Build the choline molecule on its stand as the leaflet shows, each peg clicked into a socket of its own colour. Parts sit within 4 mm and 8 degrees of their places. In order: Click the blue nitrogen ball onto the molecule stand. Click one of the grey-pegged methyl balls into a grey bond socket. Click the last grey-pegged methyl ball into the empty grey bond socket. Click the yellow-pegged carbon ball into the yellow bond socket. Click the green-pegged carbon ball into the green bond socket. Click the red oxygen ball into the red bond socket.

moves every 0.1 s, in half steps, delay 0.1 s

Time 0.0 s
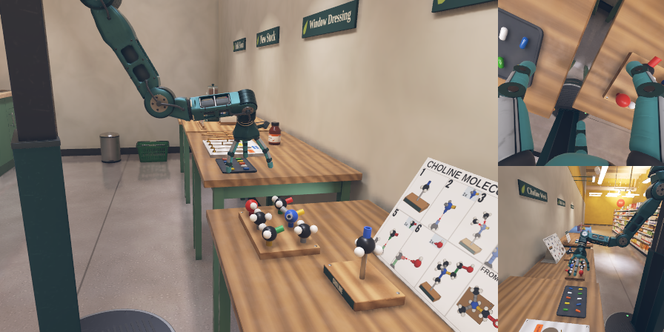C514 R496581567509599511514510401148t500416653i573542653m427542653e428527535

hold
R488502507501498503500t500506500i495497500m505497500
R470504516503496507500t500512500i490494500m510494500
R450506527506492509500t500511500i490494500m510494500
R438506535508490513500t500509500i491495500m509495500
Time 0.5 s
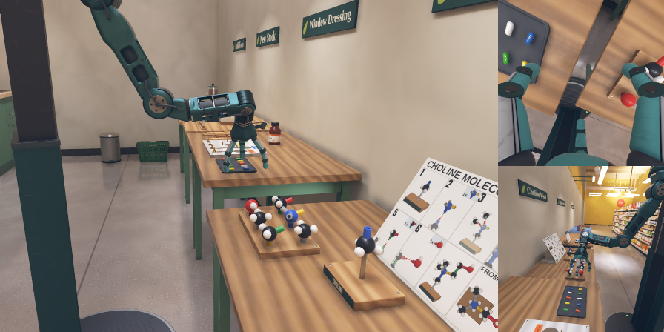C514 R490582571505599514516513402130t500427653i563537653m437537653e425528535

R423508542509488516500t500506500i491495500m509495500
R412508547509486518500t500505500i491495500m509495500
R402508552511484520500t500505500i491495500m509495500
R398508554511484520500t500507500i491495500m509495500
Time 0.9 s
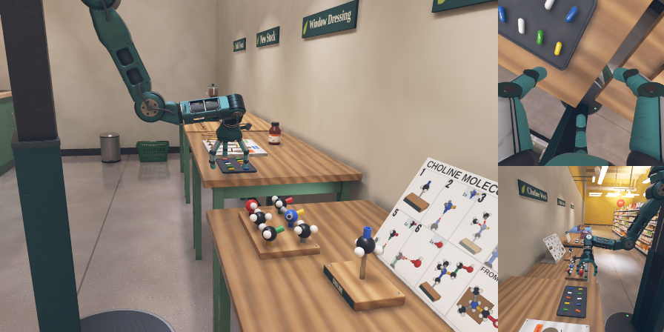C514 R468584582489597521525523406107t500435653i552530653m448530653e417531537

R392508555511484522500t500508500i490494500m510494500
R390508555511484522500t500508500i491495500m509495500
R390508555513482521500t500508500i496498500m504498500
R392508555513482521500t500508500i497498500m503498500
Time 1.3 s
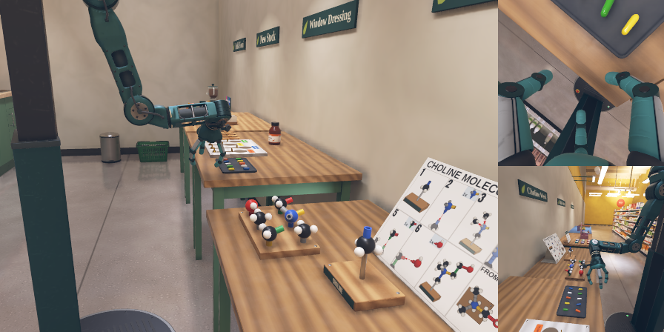C514 R444586594471592526532535412086t500445653i543525653m457525653e407534537

R396506553513484521500t500503500i499500500m501500500
R400504548511486520500t500508499i484491497m516491497
R407502543509488518500t500502500i499500500m501500500
R416502537509488516500t500508499i493496499m507496499
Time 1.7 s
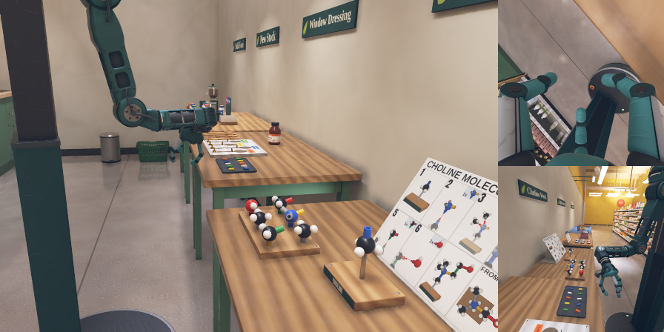C514 R425586604458586528535544418069t500452652i535520652m465520652e401535537

R430502532508490513500t500500501i507504501m493504501
R444502525507492512500t500499500
R465500515504494508500
R486500507502498504500
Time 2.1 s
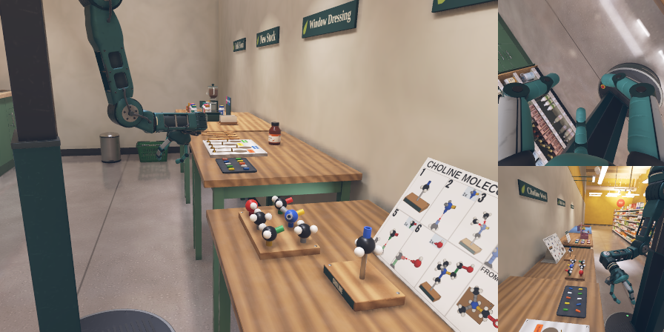C514 R412586609449581529537551422079t500452653i541524653m459524653e398535538

hold
hold
hold
B500500498
B500500494
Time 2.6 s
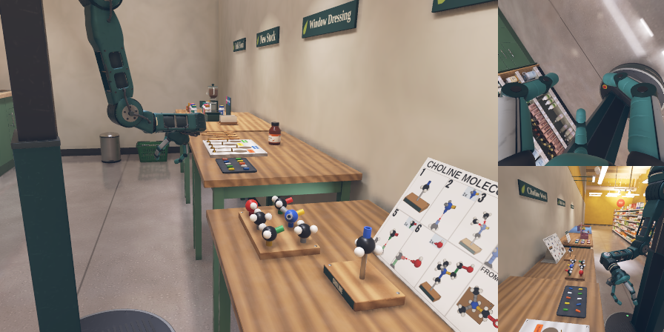C514 R412586609449581529536551422080t500451653i541524653m459524653e398535538

B500500487
B500500479
R501500498 B500500473
B500500467
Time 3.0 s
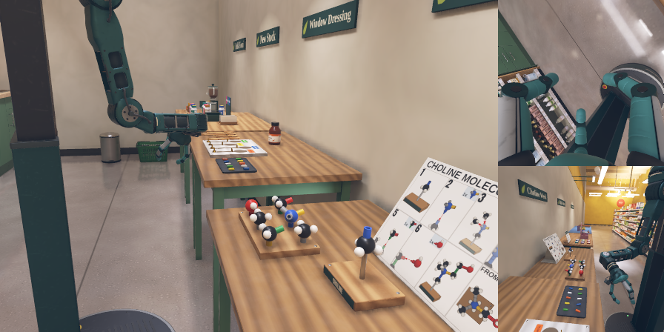C514 R417586607450581532532551420080t500451653i541524653m459524653e399535536

R501500498 B500500461
B500500455
B500500450
B500500444
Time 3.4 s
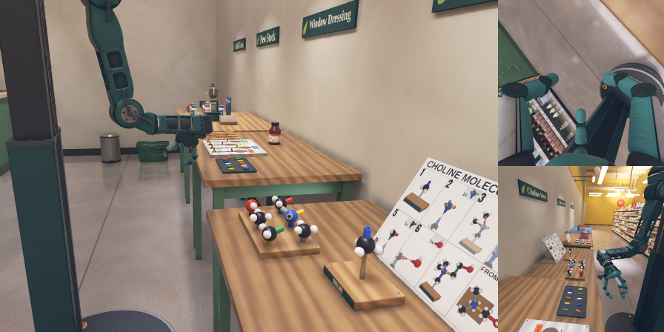C514 R427586601454581537523551417080t500451653i541524653m459524653e401535532

B500500439
B500500435
B500500431
R501500498 B500500427
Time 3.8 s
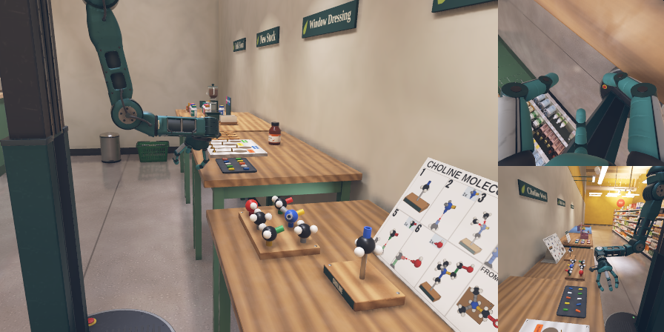C514 R441586590462581545507551414080t500451653i541524653m459524653e403535526

B500500423
B500500421
B500500418
B500500416
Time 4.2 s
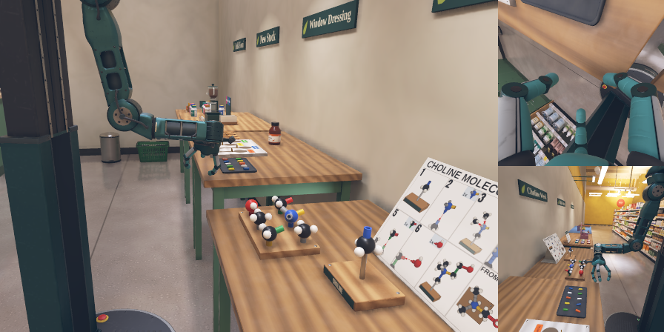C514 R457586569475581553485551415080t500451653i541524653m459524653e404535519

B500500415
B500500414
B500500413
B500500413
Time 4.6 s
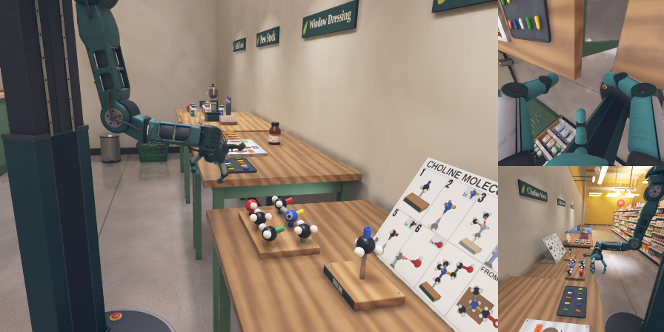C514 R467586546489581558464551422080t500451653i541524653m459524653e403535511

B500500414
B500500416
B500500417
B500500419
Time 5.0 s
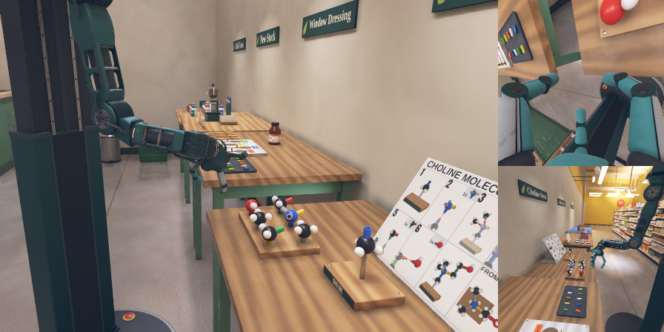C514 R470586524502581559448551432080t500451653i541524653m459524653e400535503

B500500422
B500500426
B500500429
B500500433
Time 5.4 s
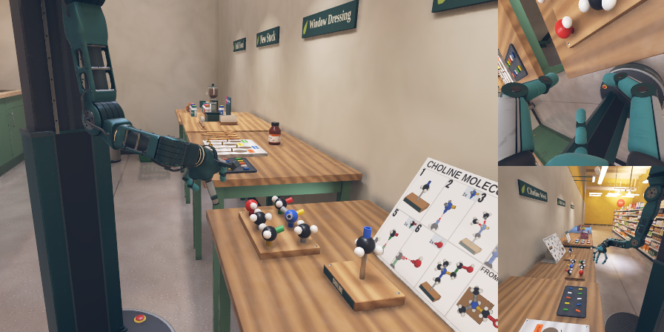C514 R468586501516581557433551446080t500451653i541524653m459524653e395535497

B500500437
B500500442
R502500501 B500500447
B500500454
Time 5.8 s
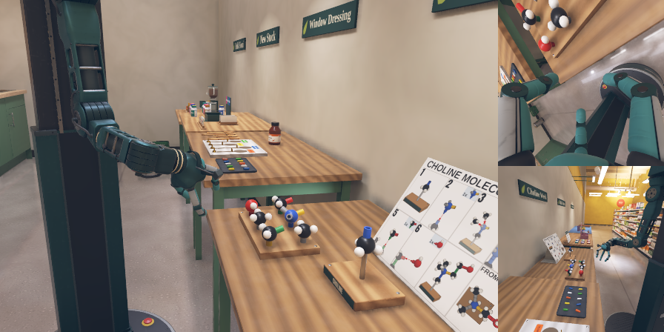C514 R463586484526581553425551459080t500451653i541524653m459524653e391535493

B500500459
B500500465
B500500471
B500500477
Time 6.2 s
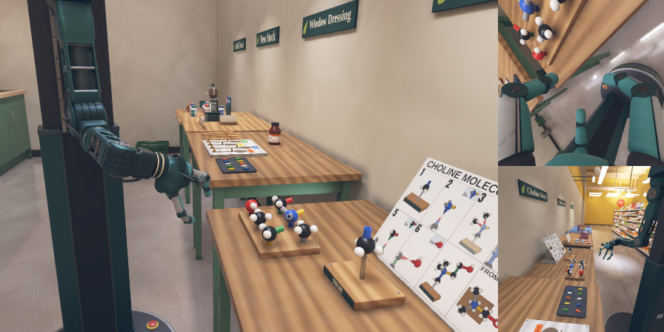C514 R459586474532581550420551468080t500451653i541524653m459524653e388535491

B500500484
R501500503 B500500491
B501500498
B505500506
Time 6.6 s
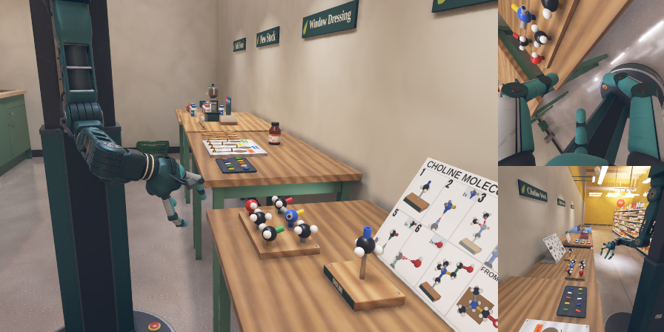C514 R457586470534581548419551471080t500451653i541524653m459524653e387535491

B511500516
B518500528
B525501538
B532501547
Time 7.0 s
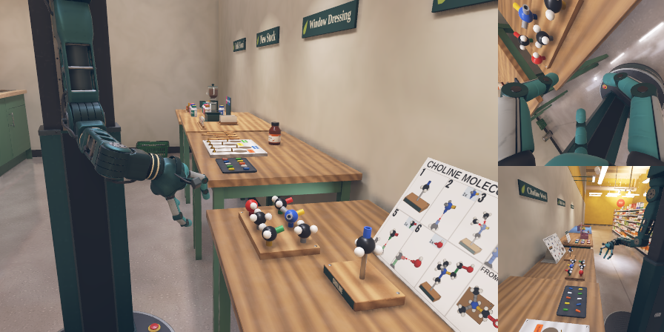C514 R463586471531581550421551465080t500451653i541524653m459524653e392535486

R504500498 B538502554
B543502561
B547503568
R502502501 B550503573
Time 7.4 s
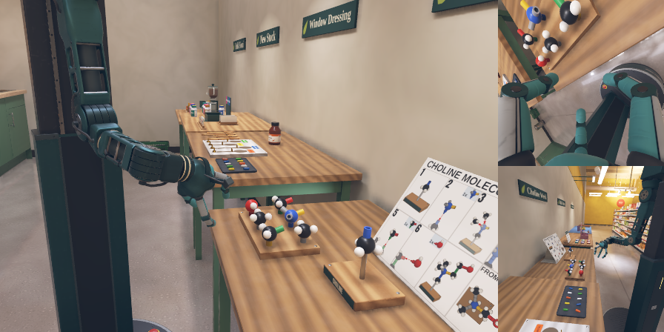C514 R477586471523581554427551454080t500451653i541524653m459524653e407535475

B553504577
B555504579
B557504581
B557504581
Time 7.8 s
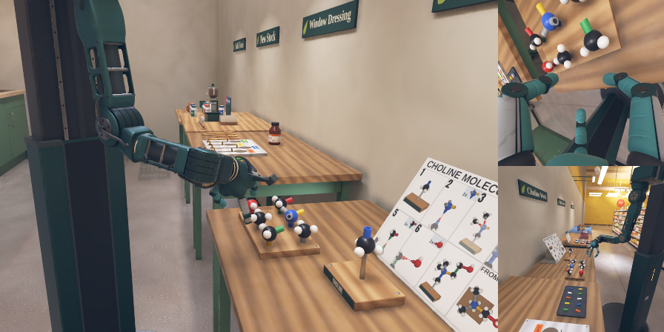C514 R500586479507581559442551437080t500451653i541524653m459524653e429535464

B556504580
B554504577
B552504574
B548504568
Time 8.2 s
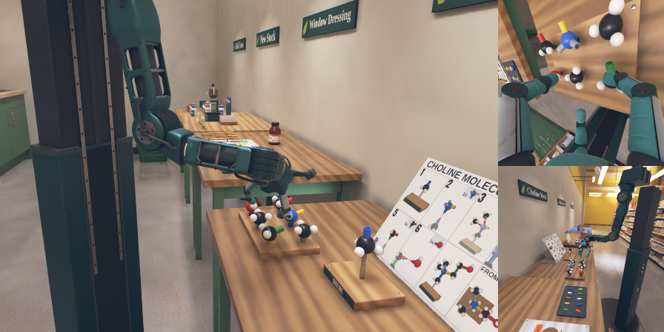C514 R517586488495581559456551426080t500451653i541524653m459524653e452535459

B544503561
B538503553
B533502546
B526502537
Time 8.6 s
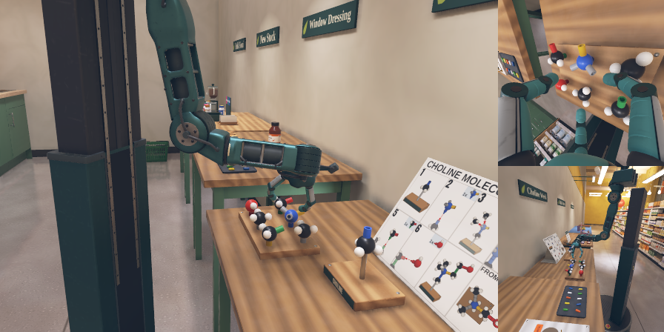C514 R530587501483581557472551419080t500451653i541524653m459524653e470535459

R498498499 B520501527
B513501518
B506501508
hold
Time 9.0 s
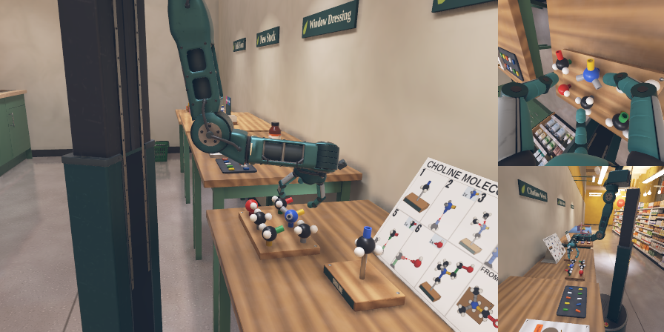C514 R534587504480581556476551417080t500451653i541524653m459524653e476535459

hold
hold
hold
hold
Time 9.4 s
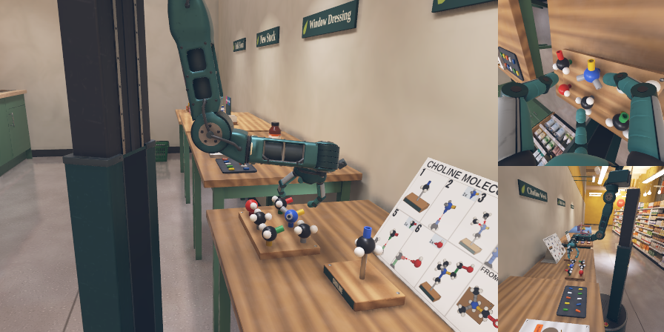C514 R533586504481581556476551417080t500451653i541524653m459524653e476535459

hold
hold
hold
R497524501t500505500i496498500m504498500 B500500500
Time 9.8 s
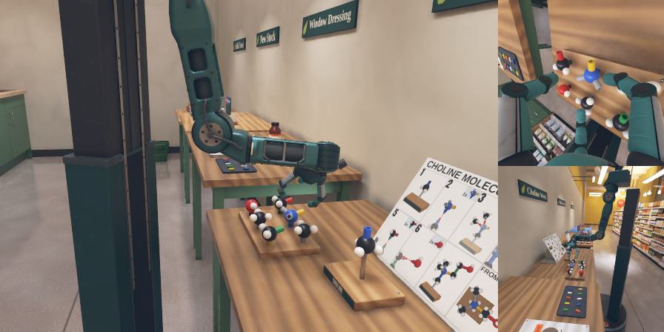C514 R534586505480581556476551417080t500451653i541524653m459524653e476535459

R496550502
R497564505t500505500i496497500m504497500
R496566509t500505500i495497500m505497500
R492556516t500505500i495497500m505497500
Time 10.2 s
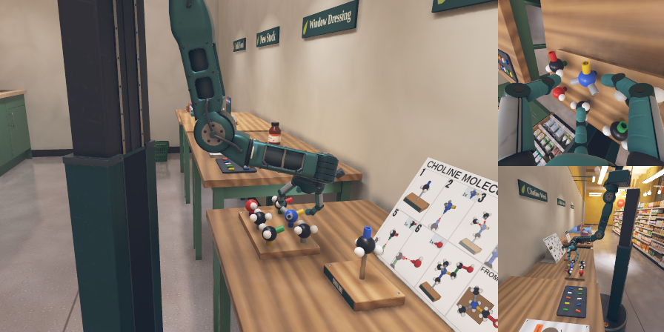C514 R533597505480581556476551417070t500457653i538522653m462522653e479535460

R491542520498500499500t500505500i495497500m505497500
R492528519t500505500i495497500m505497500
R494518513t500505500i495497500m505497500
R497510508t500505500i495497500m505497500
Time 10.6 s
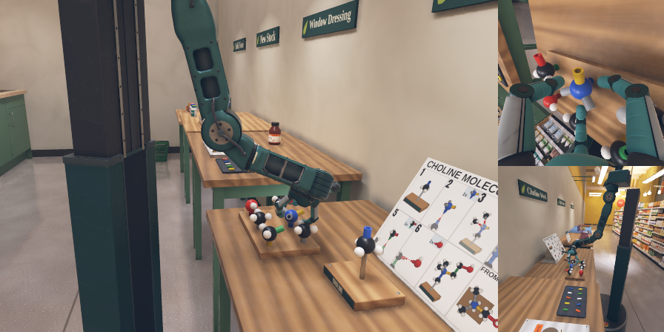C514 R531606509480581555477551417055t500464653i531518653m469518653e481535461

R499506504t500505500i495497500m505497500
Rt500505500i495497500m505497500
Rt500505500i495497500m505497500
Rt500505500i495497500m505497500
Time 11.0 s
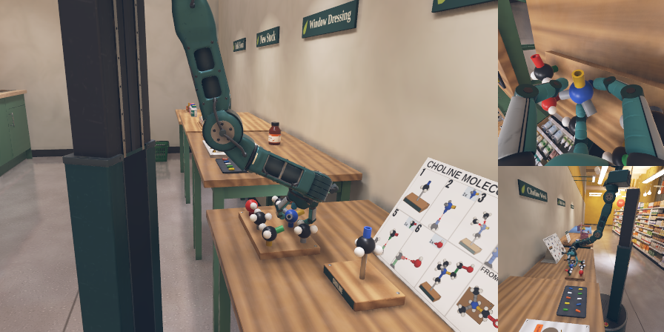C514 R531606510480581555477551417042t500470653i525514653m475514653e482534461

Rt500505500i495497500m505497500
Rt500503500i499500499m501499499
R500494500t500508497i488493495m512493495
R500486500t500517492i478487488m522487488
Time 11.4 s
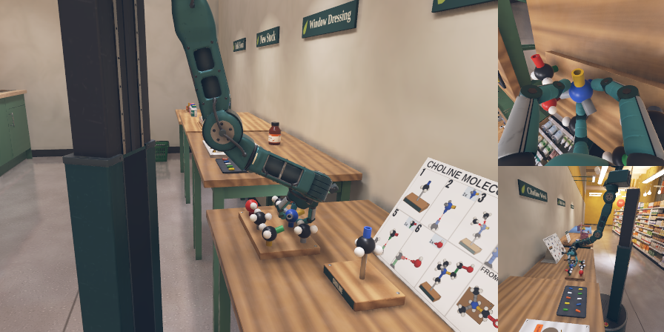C514 R531606510480581555477551417038t500473653i524514653m476514653e481535461

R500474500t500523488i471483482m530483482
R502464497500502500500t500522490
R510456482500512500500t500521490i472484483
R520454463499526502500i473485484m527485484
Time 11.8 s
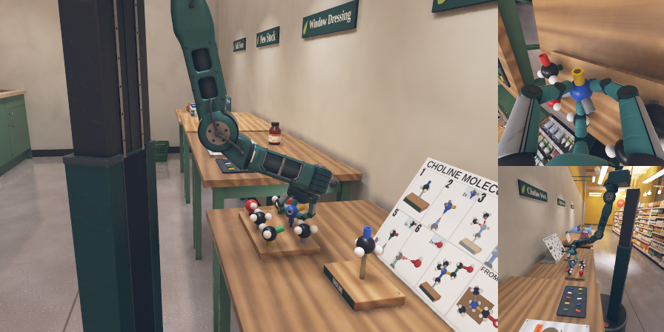C514 R532600509481581555475551417032t500476651i521512652m479512652e477535460

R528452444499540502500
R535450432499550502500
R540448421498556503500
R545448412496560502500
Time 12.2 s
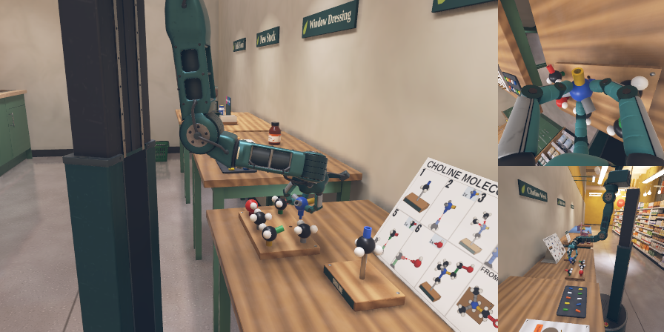C514 R538589497498582558450549429032t500476651i521512652m479512652e466536459

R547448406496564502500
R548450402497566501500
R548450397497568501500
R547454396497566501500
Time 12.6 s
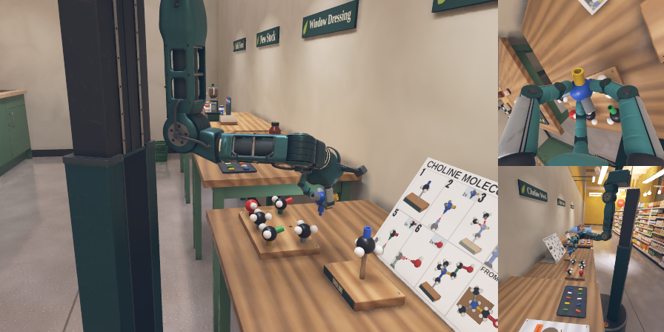C514 R549578476523583551422548459032t500476651i521512652m479512652e459536461

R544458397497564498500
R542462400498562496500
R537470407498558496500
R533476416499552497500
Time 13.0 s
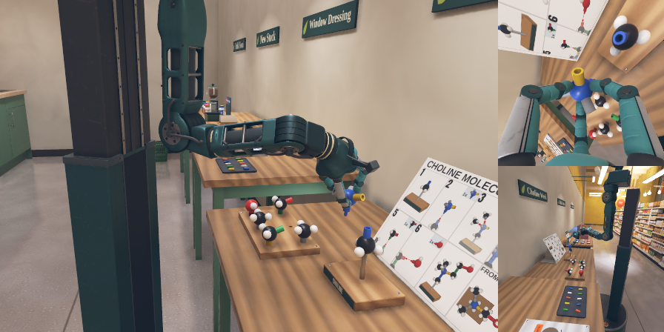C514 R558569454545582535413548497032t500476651i521512652m479512652e458536462

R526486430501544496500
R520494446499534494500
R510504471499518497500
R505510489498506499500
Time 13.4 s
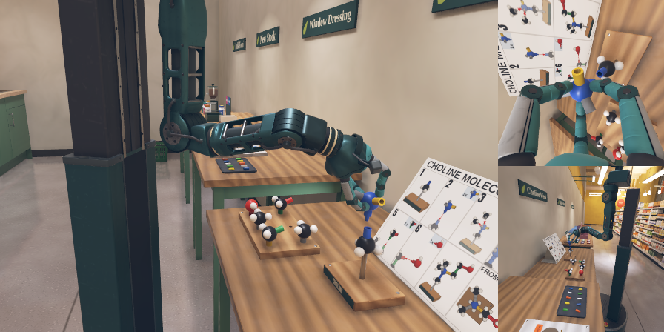C514 R564567440555581521417551523032t500476651i521512652m479512652e459536462

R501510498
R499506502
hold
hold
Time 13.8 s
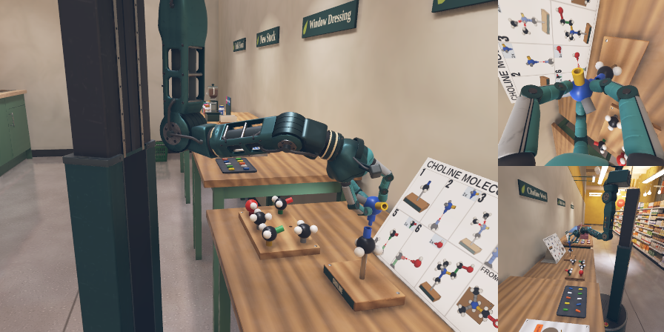C514 R564568440555581520417551523032t500476651i521512652m479512652e459536462

Rt500519491i473486484m528485483
Ri473486484m528485483
Ri473486484m528486483
R494502498501500496500i473486484m528486483
R488504497500502493500i473486484m528486483
R489504498499502494500i473486484m528486483
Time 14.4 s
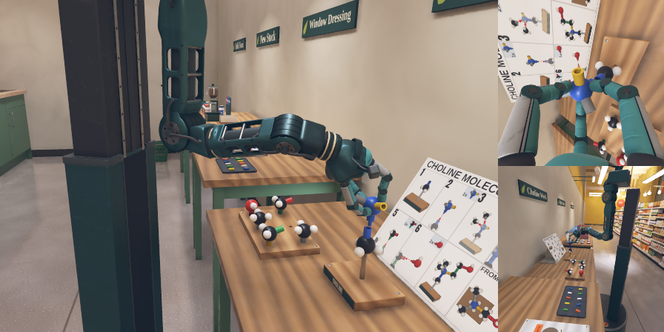C514 R563569439558579520419553524032t500476651i521512652m479512652e457536463

R496504499499500497500i473486484m528486483
R500508500i473486484m528486483
R500514500i473486484m528486483
R500518500i473486484m528486483
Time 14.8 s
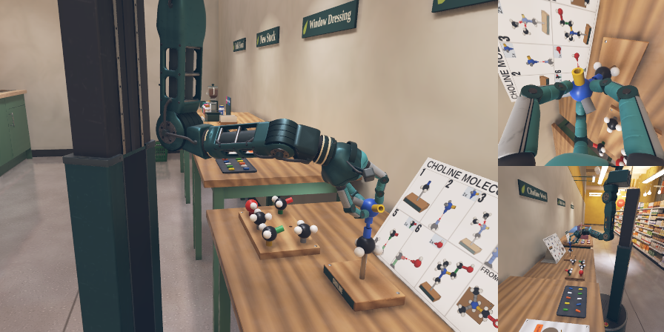C514 R562570439559579519419554523032t500476651i521512652m479512652e456536464

R500520500i473486484m528486483
R502518501i473486484m528486483
R503516502i473486484m528486483
R503522502i473486485m528486484
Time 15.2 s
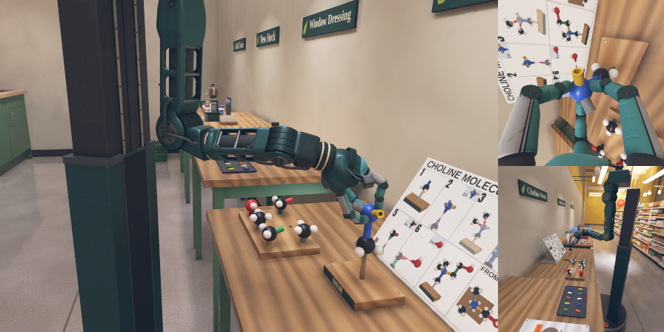C514 R562573439560578519420555524032t500476651i521512651m479512652e456536464

R505528503i473486485m528486484
R506528502
hold
R503518502
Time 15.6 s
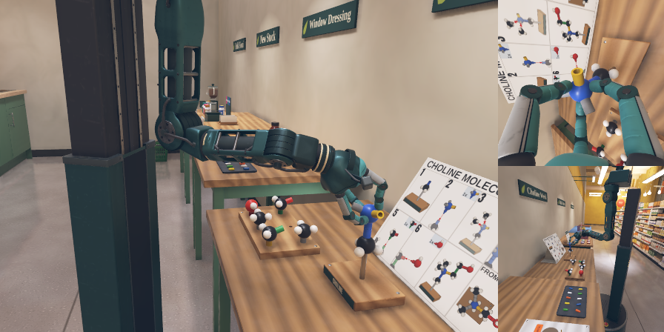C514 R562573439560578520420556524032t500476651i521512651m479512652e457536464

R502510501
R502502501
R500496500
R500494500
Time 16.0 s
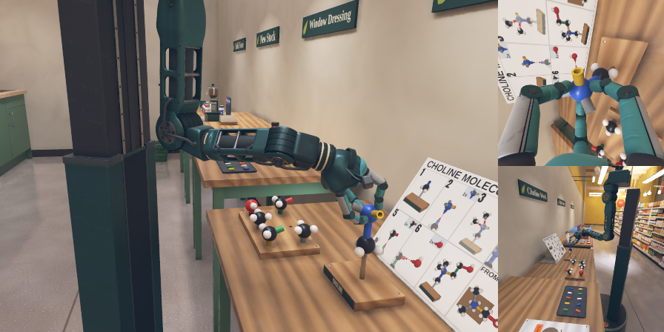C514 R562573439559579520419554524032t500476651i521512652m479512652e456536464

hold
hold
R500498500t500515494i479488489m521488489
Rt500505498i492496497m507496497
R496494499t500499500i501500500m499500500
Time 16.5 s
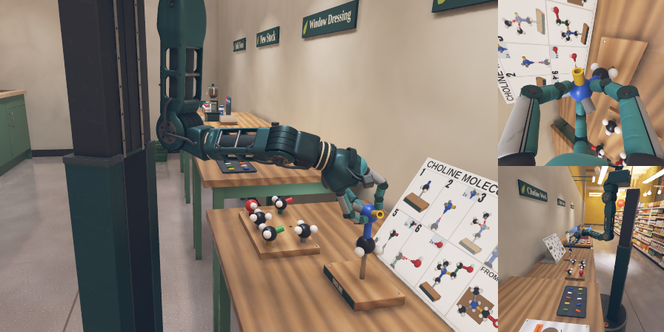C514 R562573439559579519419554523033t500476651i522513652m478513652e456536464

R492488497499500502500t500499500
R485480494t500498500i501501500m499501500
R478476493t500497500i502501500m498501500
R474468492t500494500i506503500m494504500
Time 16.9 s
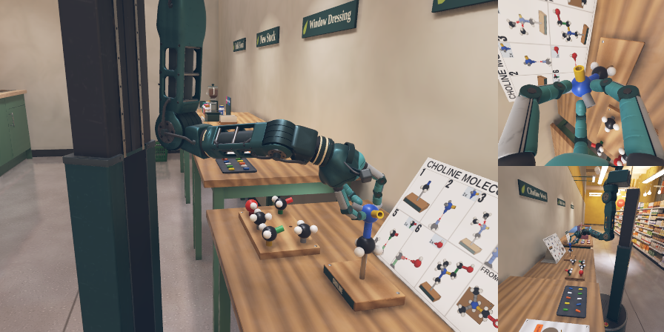C514 R559569438558579519419554523036t500474651i523513652m477513652e455536465

R470464494t500488501i511506500m488507500
R469474506502492508500t500487501i512507500m488507500
R471488521502482516500t500490501
R471502539501474523500m496502500
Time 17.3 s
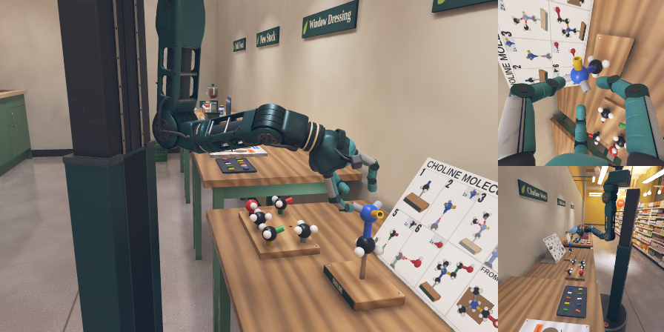C514 R552563441550583524414548516065t500459652i535520652m465520652e454536467

R470514552502470526500
R466526564503466531500
R461532575504462534500
R461538582502458536500
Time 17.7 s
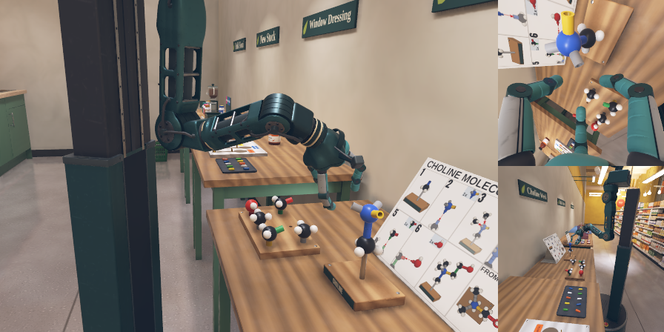C514 R545568453526590534404529497066t500459653i536521652m464521652e456536464

R459544586502458536500
R456548589502458536500
R457548592502456536500
R455550591501456537500
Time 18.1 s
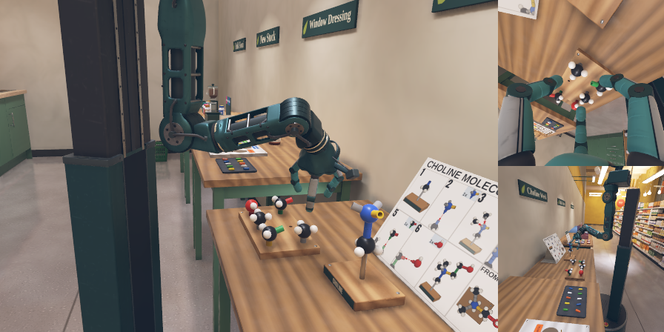C514 R534578472490592538406504466066t500459653i536521652m464521652e460536461

R455550591501458537500
R456550586502460536500
R456548582503464531500
R459544574502466528500
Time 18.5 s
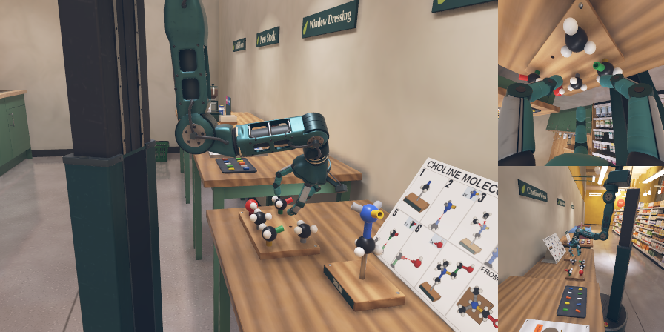C514 R522590493453584528425479437066t500459653i536521652m464521652e469536460

R462540566500470524500
R468536551501476520500
R472532537502482516500
R483522522502490508500
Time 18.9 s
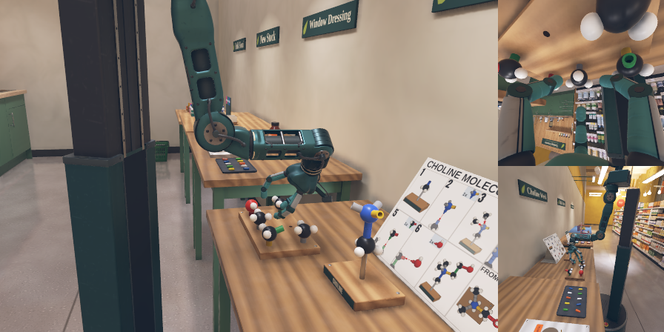C514 R516597502438576519440470426066t500459653i536521652m464521652e477535463

R490512508501496503500
R496506499
R498502499
hold
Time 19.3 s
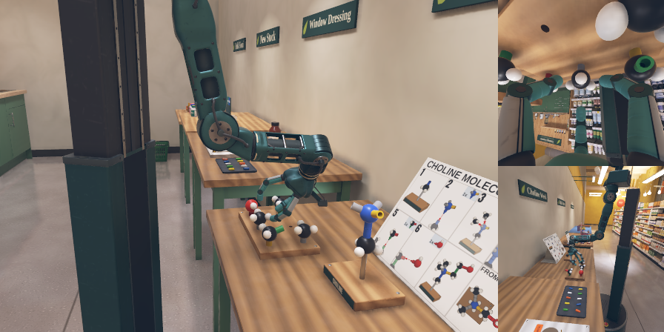C514 R514598503437575518442469425066t500459653i536521652m464521652e478535463

hold
R492512504t500505500i496498500m504498500
R484524506
R476532508t500505500i496498500m504498500
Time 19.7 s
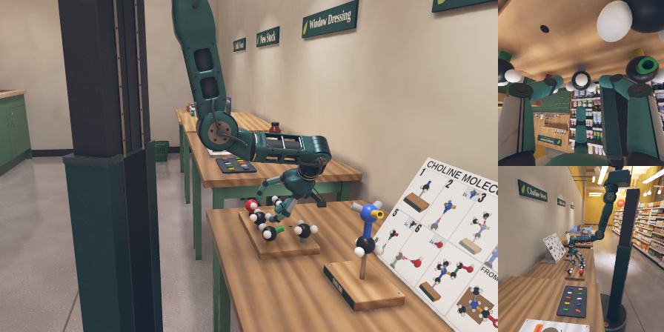C514 R513601504437575518441469425060t500462653i534520652m467519652e477535463

R473532508t500505500i496498500m504498500
R477526506t500505500i496498500m504498500
R485518504t500505500i496498500m504498500
R492510502t500505500i496498500m504498500
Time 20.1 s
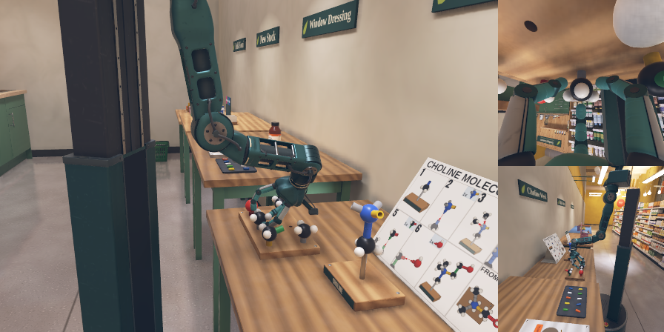C514 R508607505437575518441469425048t500469652i529517652m471517652e475536463

Rt500505500i496498500m504498500
R500500500t500505500i496498500m504498500
R500500500t500505500i496498500m504498500
Rt500505500i496498500m504498500
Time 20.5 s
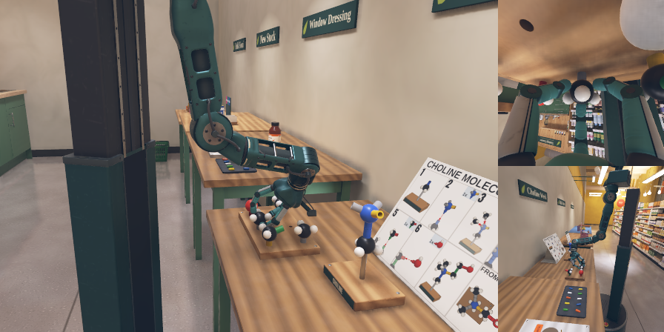C514 R508607505437575518441469425040t500474653i525515652m475515652e474536463

Rt500500499i499500500m499500500
Rt500506497i493496497m508495497
R500494500t500513494i485491493m516491492
R500486500m516491493
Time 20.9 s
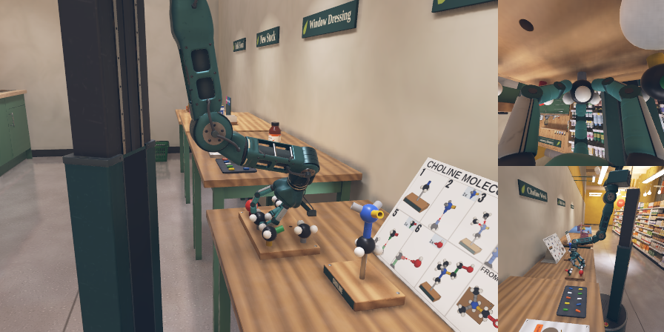C514 R508606505437575519441469425036t500476652i524514652m476514652e474536463

R500474500t500512496
R501464498499500497500
R507458486494494491500
R516458470486484485500t500512495i485491493m516491493
